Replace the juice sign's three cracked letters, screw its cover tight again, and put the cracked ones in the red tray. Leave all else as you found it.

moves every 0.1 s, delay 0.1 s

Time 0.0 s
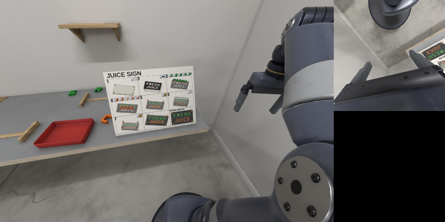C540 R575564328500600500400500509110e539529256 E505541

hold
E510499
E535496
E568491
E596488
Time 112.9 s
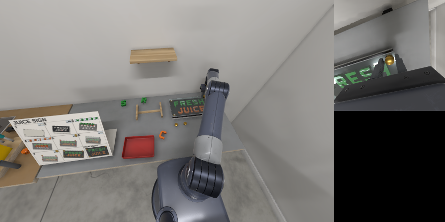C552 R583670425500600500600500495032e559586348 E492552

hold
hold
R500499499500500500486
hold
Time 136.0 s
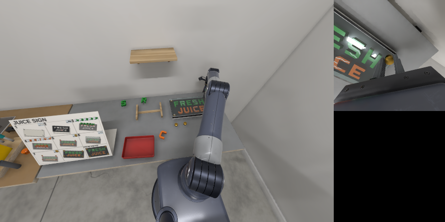C552 R583670425500600500530500596025e559586348 E492552

R500499499500446500500
R500499500500446500500
R500499500500447500500
R500499500500446500500
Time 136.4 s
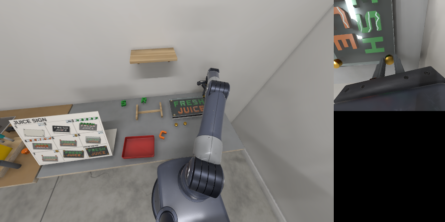C552 R583670425499600500451500587025e559586348 E492552

R500499500500446500500
R500499500500445500500
R500499500500446500500
R500499500500447500500
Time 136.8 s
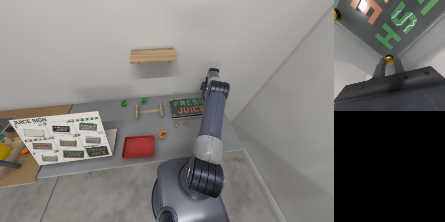C552 R583670425499600499403500522025e559586348 E492552

R500499500501447500500
R500499500501446500500
R499499500500445500500
R499499500500446500500
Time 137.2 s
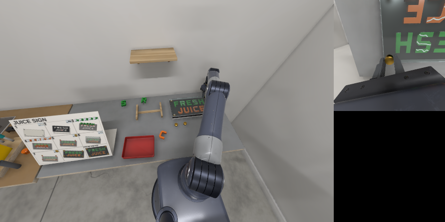C552 R583670425500600499417499445025e559586348 E492552

R499499500501446500500
R499499500501446500500
R499499500500445500500
R499499500500445500500
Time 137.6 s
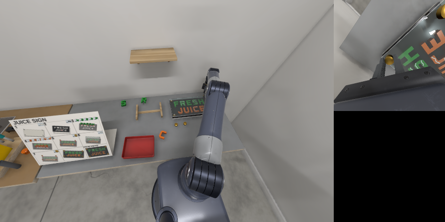C552 R583670425500600499485499401025e559586348 E492552

R499499500500446500500
R499499500500446500500
R499499499500446500500
R499499499500449500500
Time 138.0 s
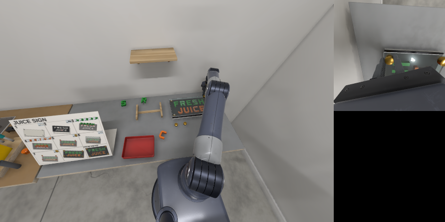C552 R583670425500600500562500421025e559586348 E492552

R499499499500468500500
hold
hold
hold
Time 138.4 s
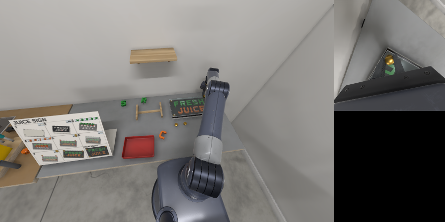C552 R583670425500600500581500441025e559586348 E492552

R500498499
R500496499
R500494499
R499494499
R500496499
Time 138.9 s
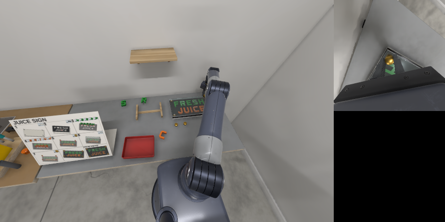C552 R583668425500600500581500441025e559585348 E492552

hold
hold
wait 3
R504496497500504500500
R510495495500510500500
